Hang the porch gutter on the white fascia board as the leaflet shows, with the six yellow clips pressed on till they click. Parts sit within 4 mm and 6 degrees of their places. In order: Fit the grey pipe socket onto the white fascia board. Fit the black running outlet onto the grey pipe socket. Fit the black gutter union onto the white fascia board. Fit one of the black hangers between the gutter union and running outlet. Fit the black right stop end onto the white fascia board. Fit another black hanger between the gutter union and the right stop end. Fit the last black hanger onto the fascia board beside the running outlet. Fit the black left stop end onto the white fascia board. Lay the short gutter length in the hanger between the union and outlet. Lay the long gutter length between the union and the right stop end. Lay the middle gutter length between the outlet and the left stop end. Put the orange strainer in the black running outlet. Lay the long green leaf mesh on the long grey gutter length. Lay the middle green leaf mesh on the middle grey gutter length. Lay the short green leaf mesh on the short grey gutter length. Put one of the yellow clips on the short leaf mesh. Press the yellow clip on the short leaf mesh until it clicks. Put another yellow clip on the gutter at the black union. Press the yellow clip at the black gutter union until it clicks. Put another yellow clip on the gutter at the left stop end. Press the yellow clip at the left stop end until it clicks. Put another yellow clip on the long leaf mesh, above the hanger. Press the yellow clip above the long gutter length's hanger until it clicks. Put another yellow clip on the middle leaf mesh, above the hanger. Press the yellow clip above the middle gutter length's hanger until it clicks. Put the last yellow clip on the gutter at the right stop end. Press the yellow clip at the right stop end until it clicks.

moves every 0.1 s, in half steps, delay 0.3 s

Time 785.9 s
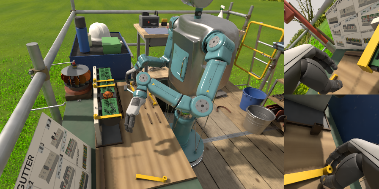C534 R484665533503599489414509551028t515526624i524568626m506568625e557633574 L494635385495597475522526594026t515474625i524433626m506432625e569611396

Rt500504500i500494500m500495500
Rt500504500i500494500m500495500
Rt499500500i500498500m500495500
Rt500506499i499497499m500498499
Rt501512496i499495497m500497497
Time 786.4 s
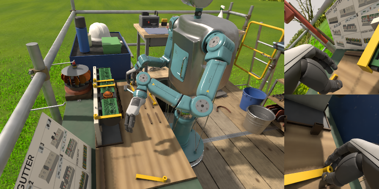C534 R485665533503599489414509551013t516532625i524560626m506561625e557633574 L494635385495597475522526594026t515474625i524433626m506432625e569611396

Rt502518494i499493497m500495497
Rt501516494m500494497
Rt501515495i498492498m500492497
hold
R500488500501496502500 Lt500503500i500496500m500497500
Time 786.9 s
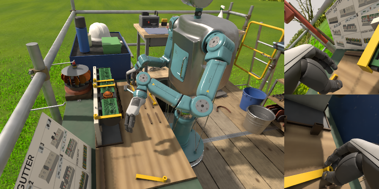C534 R485665533503599489414509551009t516534624i524557625m506560625e557633574 L494635385495597475522526594026t515474625i524433626m506432625e569611396

R502464499501490502500
R503440496501482502500 Lt500503500
R504424494503472501500e467492518
R506416490503464501500
R507414486502462499500
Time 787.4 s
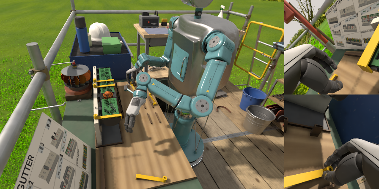C534 R485662533503599489413508548008t516535624i524557626m507560625e556633575 L494635385495597475522526594031t515476625i524430626m506430625e569611396

R502416481502462499500
R493418477503462501500
R478424473503462501500
R464430466503462501500
R452438463501462502500
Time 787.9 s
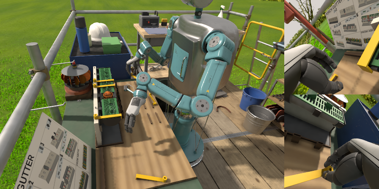C534 R486640530505600493402506519008t516535624i524557626m507560625e546631578 L494635385495597475522526594033t515477625i524429626m506429625e569611396

R443448463501464502500
R435456465501464502500
R430464465501462502500
R427470464500462504500
R426474465500464504500
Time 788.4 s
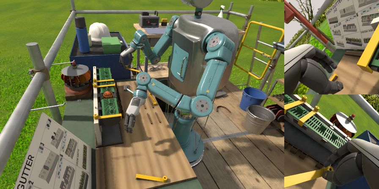C534 R476623522505600497401505485008t516535624i524557626m507560625e526624571 L494635385495597475522526594033t515477625i524429626m506429625e569611396

R424478465499464503500
R422484466499462503500
R420488467500462504500
R420492467500464504500
R419498465497464504500
